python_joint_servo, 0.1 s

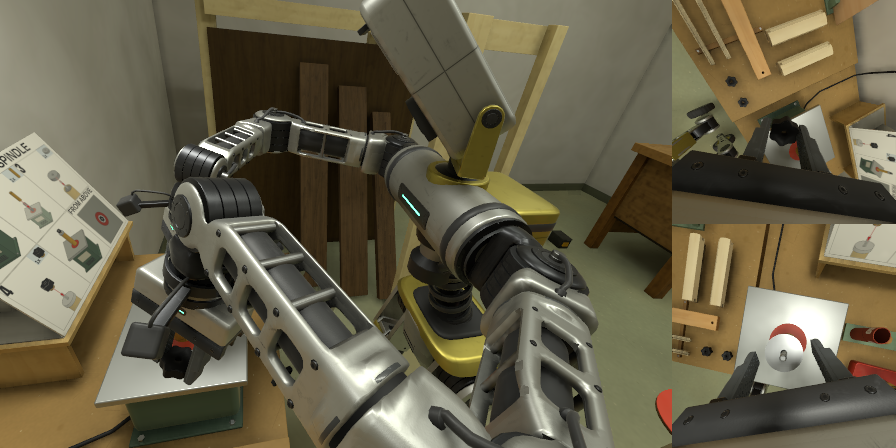R joints 96 19 -89 88 -97 81 46, 513 -10 289, 28 13 -95, 41 -91 0, 72. L joints 103 49 -85 109 -92 91 116, 469 191 344, 30 -2 -96, 79 -56 26, 36. Torso joints 425. Base. Camera 375 458 695, -23 -82 -52, -97 21 10
right.servo_j([1.672, 0.327, -1.546, 1.541, -1.701, 1.411, 0.803])
right.gripper.move(0.072)
left.servo_j([1.791, 0.857, -1.489, 1.899, -1.601, 1.588, 2.018])
left.gripper.move(0.036)
torso.move(0.425)
base.move(0.000, 0.000, 0.000)

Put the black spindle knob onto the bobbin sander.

right.servo_j([1.679, 0.325, -1.542, 1.539, -1.697, 1.419, 0.811])
left.gripper.move(0.025)
